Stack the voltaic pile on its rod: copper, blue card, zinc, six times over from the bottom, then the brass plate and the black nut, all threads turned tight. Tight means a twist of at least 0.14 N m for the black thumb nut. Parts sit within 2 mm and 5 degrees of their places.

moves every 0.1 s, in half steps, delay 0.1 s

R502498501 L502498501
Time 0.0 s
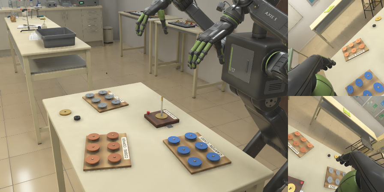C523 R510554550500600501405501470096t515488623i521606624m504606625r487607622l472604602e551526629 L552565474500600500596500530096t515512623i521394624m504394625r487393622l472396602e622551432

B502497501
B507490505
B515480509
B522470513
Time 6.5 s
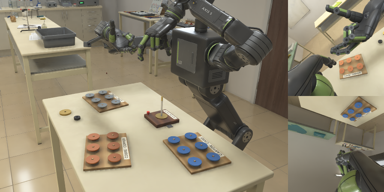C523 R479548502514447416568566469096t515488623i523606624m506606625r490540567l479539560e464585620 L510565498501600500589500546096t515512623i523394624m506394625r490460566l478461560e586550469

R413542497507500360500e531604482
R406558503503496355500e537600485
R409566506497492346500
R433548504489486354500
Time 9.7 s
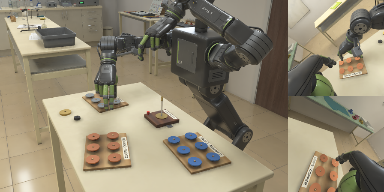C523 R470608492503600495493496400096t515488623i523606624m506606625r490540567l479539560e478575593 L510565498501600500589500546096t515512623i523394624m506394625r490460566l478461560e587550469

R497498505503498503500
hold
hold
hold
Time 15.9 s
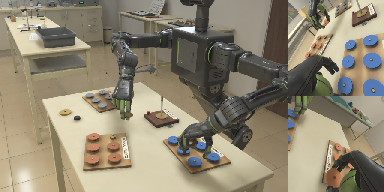C523 R486626507499600497484497401041t515519624i524575626m506574625r490541560l478541555e469574606 L544637450497600501584503446055t515488624i524418625m506418625r490460566l479461560e626579472

R579450563500514498500r500500501e498460517
R580458565502514500500e504458507
R580462565502514500500
R582472564501514498500t500504500i500498500m500499500r500500501l501499501
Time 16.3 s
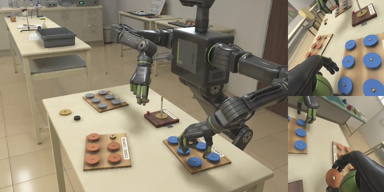C523 R503617520499600497473497404041t515518625i524574626m506574625r490541561l478541555e469565611 L544637449497600501584503446055t515488624i524418625m506418625r490460566l479461560e626580472

R579480563501514498500t500503500
R565488554502512500500r500499502l501499502
R546492538500508500500
R526496522502504500500t500502500r500500502
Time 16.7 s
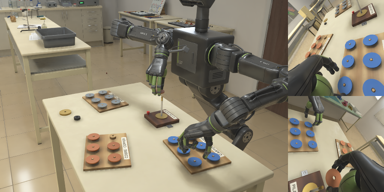C523 R519613534499600497463497407041t515518625i524574626m506574625r490541562l479539556e470559610 L544637449497600501584503446055t515488624i524418625m506418625r490460566l479461560e626580472

Rl500500501
Rl500500501
Ri499499500r500500501
Rl500500501
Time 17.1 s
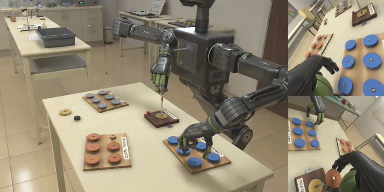C523 R522613536499600498461498408042t515517625i524574626m506574625r490541564l479539558e471558609 L544637449497600501584503446055t515488624i524418625m506418625r490460566l479461560e625580472

hold
R504496501
Rt500502499e505492495
hold
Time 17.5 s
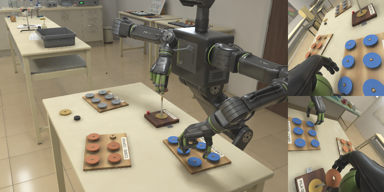C523 R522612536499600498461498408042t515517625i523575626m506574625r490541564l479539558e471558608 L544637449497600501584503446055t515488624i524418625m506418625r490460566l479461560e626580472

hold
Rt500503500
Rt500505499i500497499
R499508504t501507499m500498499r500500498l500500498
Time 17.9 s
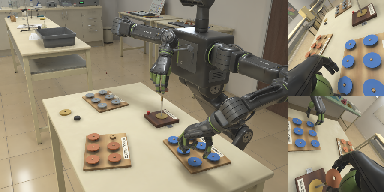C523 R522612536499600498461498408042t515517624i523574626m506574625r490541564l479539558e472557608 L544637449497600501584503446055t515488624i524418625m506418625r490460566l479461560e626580472

R498524509t500505499
R499532511t500505500r500500498
R500528508t500506500i500497500r500500498l501501498
R499520504
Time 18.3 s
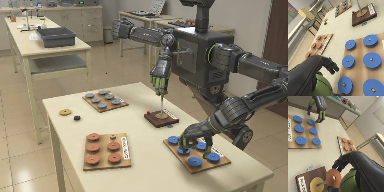C523 R522617537499600498461498408041t515518624i524574625m506574625r490541562l478539557e471560608 L544637449497600501584503446055t515488624i524418625m506418625r490460566l479461560e626580472

R498512500r500501498
R498508500t500504499
R499504502r499500500
Rt500503499i499498499m500499500r499499501l500500501
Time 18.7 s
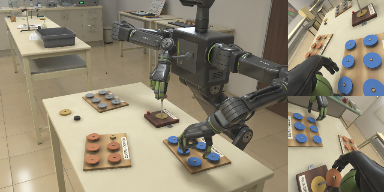C523 R521620537499600498461498408041t515518625i524574626m506574625r490541560l479540555e470562608 L544637449497600501584503446055t515488624i524418625m506418625r490460566l479461560e626580472

Rr500499502
Rt501504500l500499502
Rt501506500m500498500l500500501
Rt501507500i500497500r500501499l500500499
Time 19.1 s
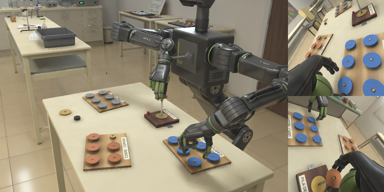C523 R521621537499600498461498408041t515518624i524574625m506574625r490540562l479540556e470563608 L544637449497600501584503446055t515488624i524418625m506418625r490460566l479461560e626580472

Rt500507499
Rt500506499r500501498
Rt500504499
Ri500498500r499500500
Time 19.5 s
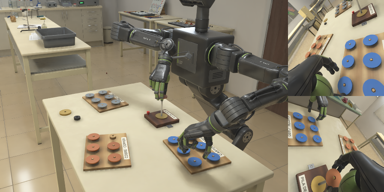C523 R521621537499600498461498408041t516519625i524574625m506574625r490541561l478540555e470563608 L544637449497600501584503446055t515488624i524418625m506418625r490460566l479461560e625580472

Rt500503500m500499500r500499501l501500501
Rr500499502
hold
R499502502t500503500i499499500r500500502l500500501 L500500502
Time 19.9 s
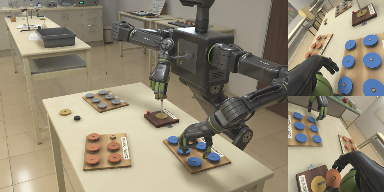C523 R521621537499600498461498408041t516518625i524574626m506574625r490541562l479540556e470563608 L544637449497600501584503446055t515488624i524418625m506418625r490460566l479461560e625580472

R499520502l500500501 L502514501
R499540502l500500501 L504528501
R500558502r500500501l500500501e499532488 L502534501
R500566502e499538488 L500530502t500495500i500505500m500505500
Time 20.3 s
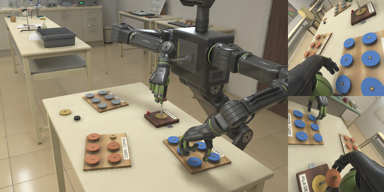C523 R521626537499600498461498408042t516517625i524574626m506574625r490541563l479540557e470566608 L544640449497600501584503446055t515488624i524418625m506418625r490460566l479461560e625580472

R501562504i500498500r500500501e500540490 L500518502
R501550504i500499500e500534492 L500506502500500500500t500495500i500505500m500505500
R500528502t500501500e504522491 Lt500496500i500504500m500504500
R500510502t500498500i500502500m500501500r500500499e504508493 Li500502500m500501500r500500499l500500499
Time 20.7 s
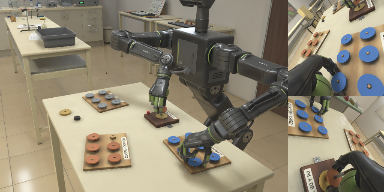C523 R521639537499600498461498408039t516520625i523573626m506573625r490541564l478540558e470574606 L544645449497600501584503445046t515484624i524423625m506423625r490460566l479461560e624581471

Rt500496500i500504500m500504500 Li500502500m500502500r499500500l501500500
R501496504t500494500i500506500m500506500 Lt500497500r500500499
R501474504t500493500i500507500m500508500r500500501l500500501 L502492501t500496500i500502500r500500498l500500498
R500448502m500505500r500500502 L501484504t500495499i500503499m500503499r500500497
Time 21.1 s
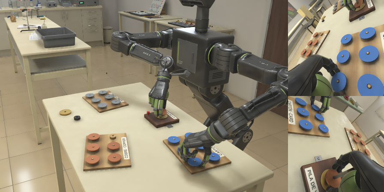C523 R521640537499600498461498408046t516516625i523577626m506577625r490541564l478540558e470575605 L544645449497600501584503445042t515482625i524425626m506425625r490460566l479461559e624580471

R500422502t499498500 L501472506t500495499i500504499r500500497l500500497
R501404504e505436511 L500462510500502500500r500500497l501500497
R492404510l501499501e500440525 L495458530500508500500r500499498l501499498
R480418517e495452538 L489456554500516500500r500499498
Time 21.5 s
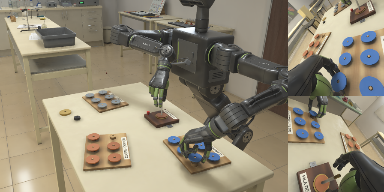C523 R521625537499600498461498408055t515512625i523582626m506582625r490541565l478540559e470565608 L544640450497600501584503445041t515482624i524426625m506426625r490460562l479461556e625580472

R467448527 L482460579500522498500l500499499
R460476530 L478462594500526498500
R458494531 L477464598500528500500
R456502531 L477464598500528500500
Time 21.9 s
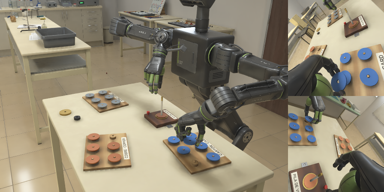C523 R514613541499600498461498408055t515512625i523582626m506582625r490541566l479539560e468559618 L540632465498600501574502433041t515481624i524426625m506426625r490459560l479460555e625580472

R442508541 L477466598500528500500
R426514551 L477466598502528500500
R416520560e489522606 L477466598502528500500
R413524563 L477466600500528500500
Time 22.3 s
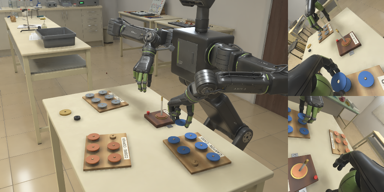C523 R502615549499600498461498408055t515512625i523582626m506582625r490541566l479539560e463563635 L535624486499600502558502419041t515481624i524426625m506426625r490459560l479460554e620579469

R414524560 L477464600500528502500
R416524560 L477466600502528501500
R416524560 L477470598502528500500e425466488
R414524560 L477476600500528500500e418456492
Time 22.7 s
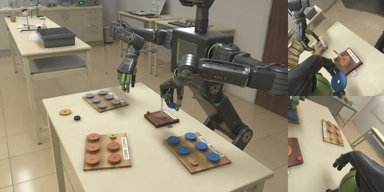C523 R483621562500600498461498408055t515512625i523582626m506582625r490541566l479539560e464569658 L529617508499600502539502408041t515481624i524426625m506426625r490459560l479460554e607577465

R416524560 L477480600500528500500t501495499i499503500m500502500r500499499
R416526560e526514564 L479488598502526500500
R416524560 L483492580502520500500
R416524560500500502500 L489496554500514502500
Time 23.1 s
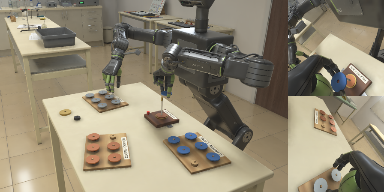C523 R463627575500600498461498408055t515512625i523582626m506582625r490541566l479539560e469574675 L524613529500600502519502402041t515481624i524426625m506426625r490459560l479460554e588569464

R417524558 L497498528500508502500
R417522558
R419524557
R423522554
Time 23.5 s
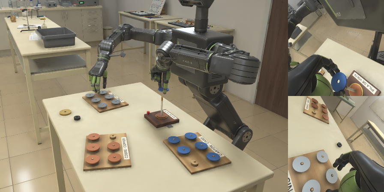C523 R444632587500600498461498408055t515512625i523582626m506582625r490541566l479539560e474577684 L522613537500600502512502401041t515481624i523426625m506426625r490458560l479460554e580567465

R437518545e505506505
R456510530
R479504515
hold
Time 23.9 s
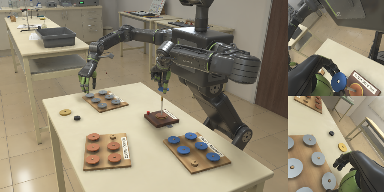C523 R430637596500600497461497408055t515512625i523582626m506582625r490541566l479539560e475579686 L522613537499600502512502401041t515481624i523426625m506426625r490458560l479460554e580567465

hold
hold
hold
hold
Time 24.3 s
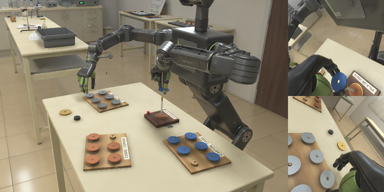C523 R429637597499600497461497408055t515512625i523582626m506582625r490541566l479539560e475579686 L522613536500600502512502401041t515481624i523426625m506426625r490458560l479460554e580567465

L501498498
R503498497
hold
hold
hold
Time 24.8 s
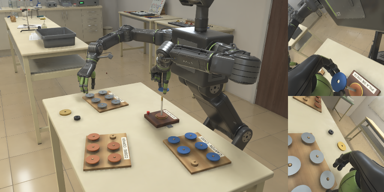C523 R429637597499600497461497408055t515512625i523582626m506582625r490541566l479539560e475579686 L522613536500600502512502401041t515481624i523426625m506426625r490458560l479460554e580567465

L497516497
L494530493
L497530495
L500524498
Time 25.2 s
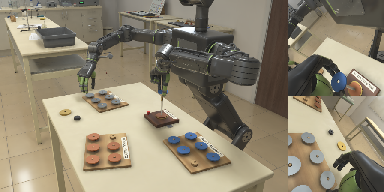C523 R429637597499600497461497408055t515512625i523582626m506582625r490541566l479539560e475579686 L521616535500600502512502401041t515481624i523426625m506426625r490458560l479460554e580569465

L499516502
L499510502
L500506502
hold
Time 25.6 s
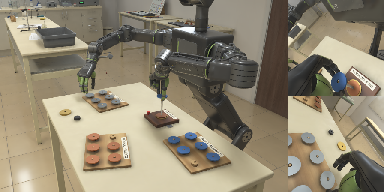C523 R429637597499600497461497408055t515512625i523582626m506582625r490541566l479539560e475579686 L520621535500600502512502401041t515481624i523426625m506426625r490458560l479460554e579571465

hold
L502498500
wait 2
R504512499 L502520500
R505526497 L504542499
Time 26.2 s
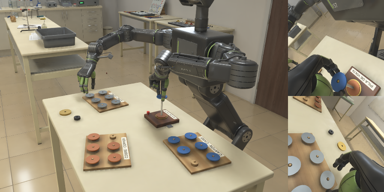C523 R429637597499600497461497408055t515512625i523582626m506582625r490541566l479539560e475579686 L520622535499600502512502401041t516481624i523426625m506426625r490458560l479460554e579571465

R505532497 L504560499
R504528499t500504500i500496500m500495500 L502568500
R504516499 L502562500
R502504500t500505500i500495500m500495500 L502550501t500496500i500502500e494516501
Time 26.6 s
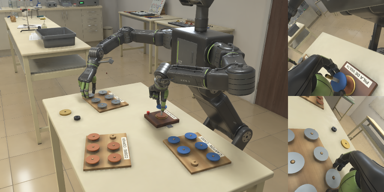C523 R430644596500600497461497408051t515514625i523580626m506579625r490541566l479539560e475581685 L520635535500600502512502401041t516481624i523426625m506426625r490458560l479460554e578576465

Rt500505500i500495500m500496500e497496497 L502528501t500499500i500501500m500501500
R502498501t500501500i500498500m500499500 L502510500t500501500i500499500m500499500
Rt500505499i500496499m500497499r500500499l500501498 Lt500503500i500497500m500497500
Rr500500497l500500497 L502496500t500505500i500495500m500494500
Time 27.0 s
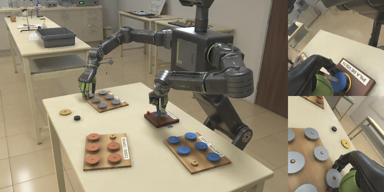C523 R430644596499600497461497408043t515517625i523575626m506575625r490541566l479539560e475581685 L520641535500600502512502401043t515483624i524425626m506425625r490458560l479460554e577578465

R502492500t500505499i500497499m500496499 L502474501t500506500i500494500m500494500r500500502l500500502
R502486500r500500497l500500498 L502450501t500504500r500502503
R504472499r500500497l500501498 L502424500r500502504
R511460495 L502406500l500500502
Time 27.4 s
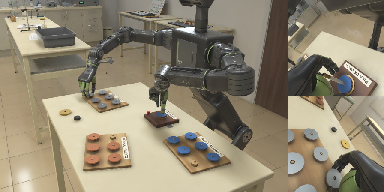C523 R430643596499600498461497408041t515518624i524574625m506574625r490540562l479539556e475581685 L520634535500600502512502401054t515488624i524419626m506419625r490460562l478460556e578577465

R533456482i500498500r500501498l500501498 L498404492500496500500r500500502e509462502
R555460466 L489416482500490500500r500500502l500500502e511464501
R572464451 L474446463502480500500
R586468441 L460476448502472500500l500501501
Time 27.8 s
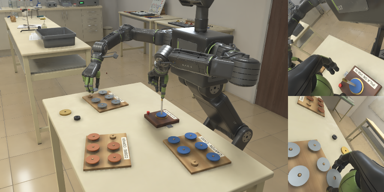C523 R438634591499600497461497408041t515518624i524574625m506574625r490541560l478540554e475578685 L518615533499600502518502402055t515489624i524419626m507418625r490460565l478460558e580569465

R592472438 L454498437500468500500r500499501l501501501
R590470439e479484464 L451508436500466500500
R588470441e476478454 L450514438500464500500
R592470440 L449516436498464500500
